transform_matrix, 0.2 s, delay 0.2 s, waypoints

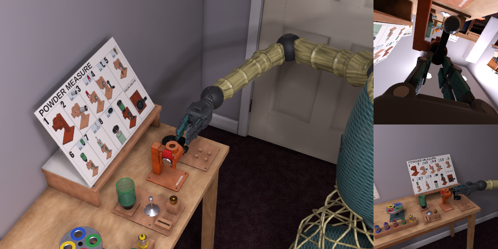R 709 70 136, 21 98 8, -98 21 1, 25. Base. Camera 415 1183 1320, 18 -69 -70, -97 -25 0
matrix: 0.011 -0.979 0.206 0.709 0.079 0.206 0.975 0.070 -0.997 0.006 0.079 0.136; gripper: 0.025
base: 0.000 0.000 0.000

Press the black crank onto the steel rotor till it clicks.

matrix: 0.016 -0.977 0.213 0.710 0.060 0.214 0.975 0.080 -0.998 -0.003 0.062 0.136; gripper: 0.011
base: 0.000 0.000 -0.001
